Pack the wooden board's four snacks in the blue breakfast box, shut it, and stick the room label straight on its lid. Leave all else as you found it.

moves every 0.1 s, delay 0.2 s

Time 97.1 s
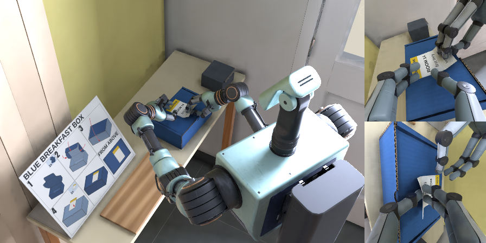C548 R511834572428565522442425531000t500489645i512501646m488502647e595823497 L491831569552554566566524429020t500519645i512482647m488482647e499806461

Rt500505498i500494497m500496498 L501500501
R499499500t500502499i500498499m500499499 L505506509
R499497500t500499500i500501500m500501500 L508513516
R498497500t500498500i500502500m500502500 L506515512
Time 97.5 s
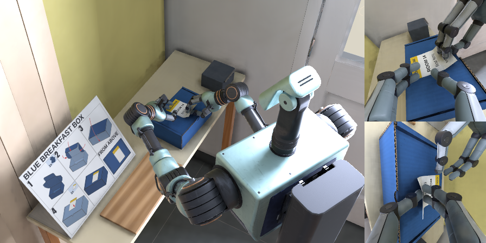C548 R511834572428565522442425531000t500489645i512501646m488502646e595823497 L491831569552554566566524429020t500519645i512482647m488482647e499806461

R498497500t500496500i500504500m500504500 L502513504m500500499
R498496500t500495500i500505500m500505500 L501507499
R499496500t500487500i500516500m500516500 L500505498
R499496500t500487500i500515501 L501499500
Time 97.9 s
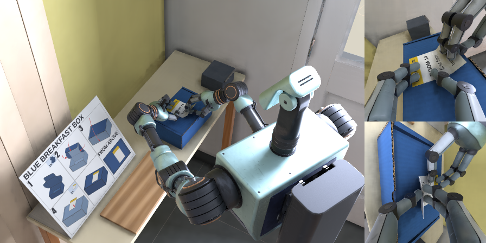C548 R510833572428565522442425531001t500486645i512503646m488504646e594822497 L494836575552554566565524428020t500519645i512482647m488482647e498803464

R498496500t500489500m500512501 L502494503t500501501
R498496500t500493500 L506494510
L508497514
Rt500499500m500501500 L506504510
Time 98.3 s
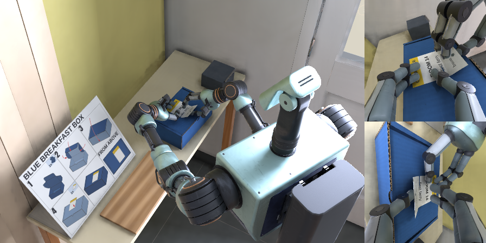C548 R509832573428565522442425531029t500472645i512518646m488518646e593822498 L494835575552554566566524429020t500519645i512482647m488482646e498802465

Rt500501500i500501500 L502509504
Rt500502500 L501507500
R501499498t500503500 Lm500500501
R503500497t500504500
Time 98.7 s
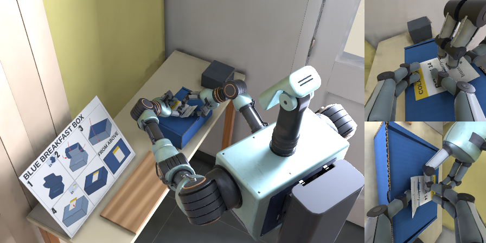C548 R509831573428565522442425531034t500469645i512520647m488520647e592822498 L496836580552554566565525429020t500519646i512482647m488482646e498798469

R504500496
R504499496t500504499
R504499496t500504499
R504499497499500499500 Lm500499502
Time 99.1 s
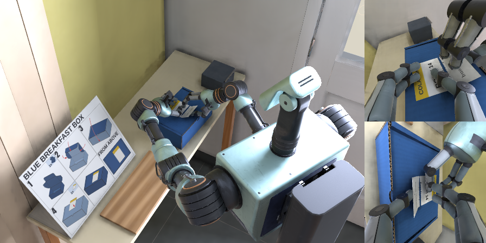C548 R510832572428565522442425531032t500471646i512520647m488520647e593822497 L496836580552554567566525429020t500519646i512482647m488483646e498798469

Rt500504499
hold
hold
Rt500502499 Lm500498502
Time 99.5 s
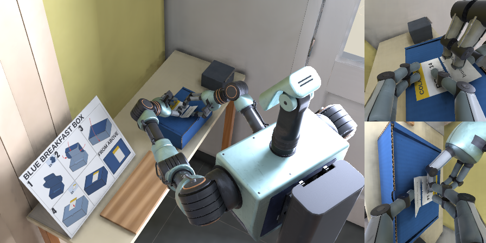C548 R510832572428566522441425531030t500473646i512520647m488520647e594822497 L496836580552553567566525429020t500519646i512482647m488483646e498798469

Lt500499499m500497501
hold
Rt500501499
hold
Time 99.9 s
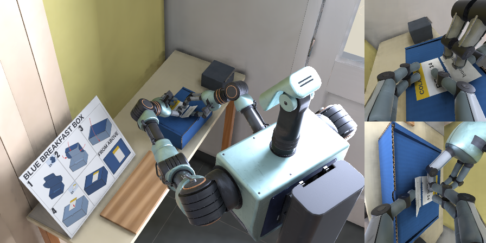C548 R510832571428566522441425531029t500475646i512520647m488520647e594822497 L496836580552553567566525429020t500519646i512482647m488483647e498798469

Lt500501501m500497502
Rt500500499
hold
Lm500496502
hold
Lt500501500
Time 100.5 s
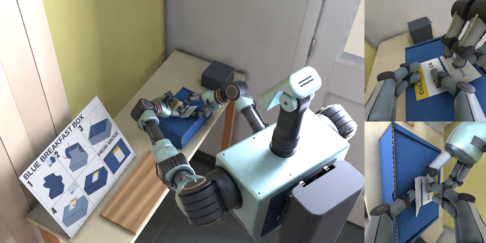C548 R510832571428566522441425531029t500474645i512520647m488520647e594822497 L496836580552553567566526429019t500519645i512482647m488483646e498798469

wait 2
Rt500501500
hold
Lt500501500m500495502
R500499500t500500501
hold
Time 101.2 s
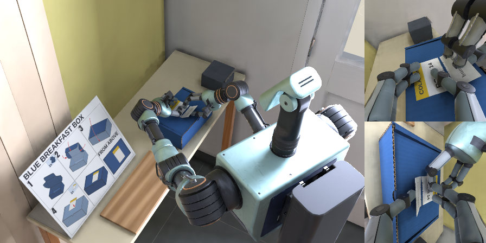C548 R511832571428566522441425531029t500474645i512520647m488520647e594822497 L496836580552553567566526429019t500519645i512482647m488482646e498798469

hold
R501500500 Lt500501501
R502500499t500499500
R502501498
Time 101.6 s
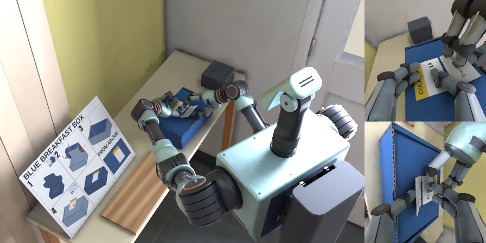C548 R511831571428566522441425531029t500474646i512520647m488520647e594822497 L496836580552554567566526429020t500519645i512482647m488482646e498798469

R503500498
Rt500501500 Lt500502500
Rt500503500
Rt500505500
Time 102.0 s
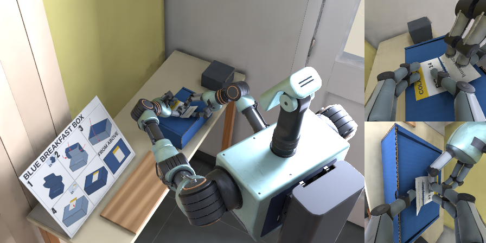C548 R512832570428566522441425531030t500473646i512520647m488520647e595823497 L496836580552554567566525429019t500519646i512482647m488482646e498798469

hold
R500500500 Lt500502501
hold
hold
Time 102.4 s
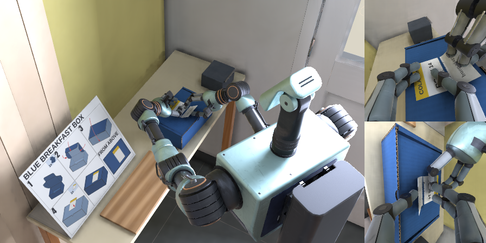C548 R512832571428566522441425531025t500478646i512520647m488520647e595823497 L496836580552554567566525429020t500519645i512482647m488482646e498798469

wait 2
R500501501
hold
R500500501 Lm500495503
hold
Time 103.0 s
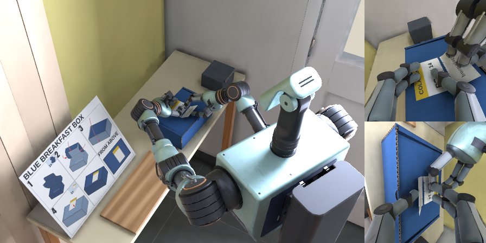C548 R512832571428566522441425531025t500478646i512520647m488520647e595823497 L496836580552554567566525429020t500519645i512482647m488482646e498798469

hold
R501500499 Lm500494502
R503500499
R504500498
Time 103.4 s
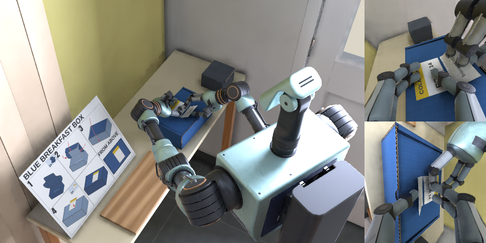C548 R512832571428566522441425531025t500478646i512520647m488520647e595823497 L496836580552554567566525429020t500520646i512482647m488483647e498798469

R504500498
R503500498 Lt500501501
R503500498
hold
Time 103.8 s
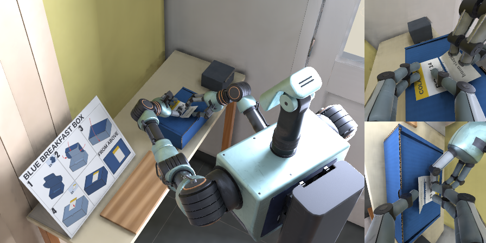C548 R513832570428566522441425531025t500478646i512520647m488520647e596823496 L496836580552554567566525429020t500519646i512482647m488482647e498798469

Lt500501500
L500507499m500494501
hold
R502500500
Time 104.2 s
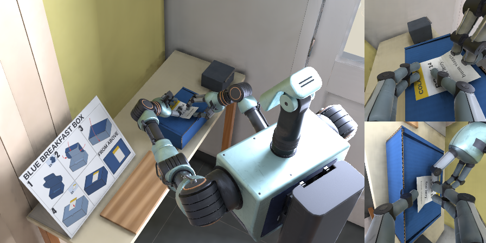C548 R514832569428566522441425531025t500478646i512520647m488520647e597824496 L496836580552554567566525429020t500519646i512482647m488482647e498798469

R510500497 Lt500502500
R521499494 Lm500495502
R532497494
R538494496 L501505499t500502501
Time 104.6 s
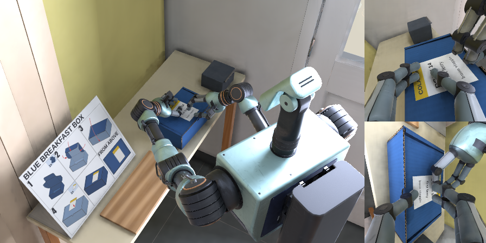C548 R515832569428566522441425531025t500478646i512520647m488520647e599824495 L496836580552553567565525429020t500519645i512482647m488481646e498798469

R540491499 L502500500
R539489502 L504494502
R533490502 L510494507
R527490500 L515496511500499500500m500503499
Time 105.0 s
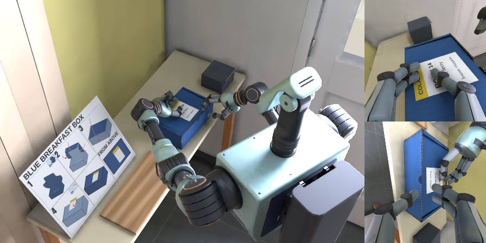C548 R531830567428566522441425531025t500478646i512520647m488520647e617825498 L496836580552554566566525429021t500519645i512482647m488480647e498798469

R516494498 L512503507t500499500m500505499
L504507501
L500506499m500503499
L499504498
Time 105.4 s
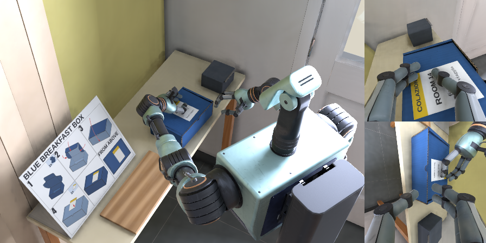C548 R542826568428566522441425531025t500478646i512520647m488520647e634820503 L501836584551555566566524429023t500520646i512482647m488479647e500795471

L501498497500502500500
L504493495500504501500m500503499
L509492492501506501500
L514494490501509502500m500501500
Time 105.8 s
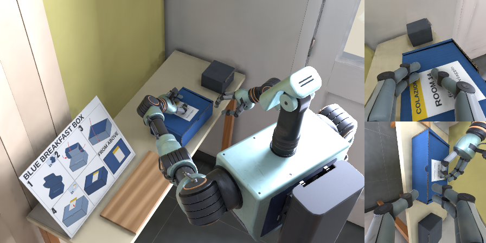C548 R542826568428566522441425531025t500478646i512520647m488520647e635820503 L501836584552554566565525429021t500519646i512482647m488481647e499794472

R501498498 L515497489501510502500
L513499490502510502500m500499500
L509506493501507501500
L504511496
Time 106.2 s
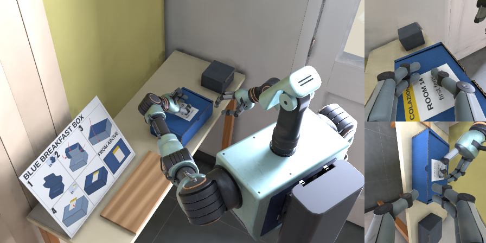C548 R542826568428566522441425531025t500478646i512520647m488520647e635820503 L507834581558555560556527422020t500519646i512482647m488483646e501795471

L501508497500501500500
hold
L498499496
L496493494
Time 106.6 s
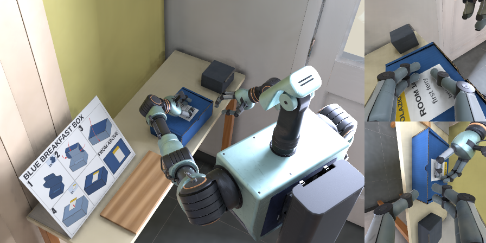C548 R542826568428566522441425531025t500478646i512520647m488520647e635820503 L510836580562554557551528419019t500518645i512482647m488482646e501795472

L492493488t500503500
L490497483t500501500
L493504486
L498507494
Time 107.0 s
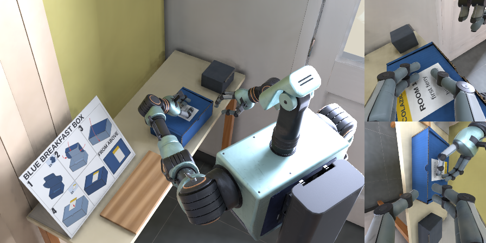C548 R542827568428566522441426531025t500478646i512520647m488520647e635820503 L508835578561555557550528418020t500519646i512482647m488482646e502797470

L500506498
L499504498
L498499497
L496494495
